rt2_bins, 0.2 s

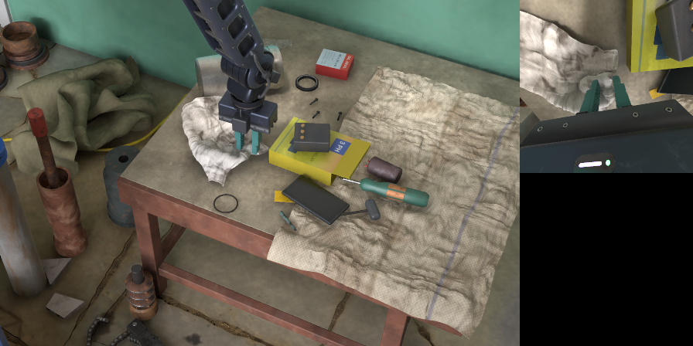R 917 -109 47, 0 0 -100, 45 -89 0, 24. Camera 172 -1022 1246, 44 51 -74, 76 -65 0

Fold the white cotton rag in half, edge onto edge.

0 120 126 158 128 128 128 198
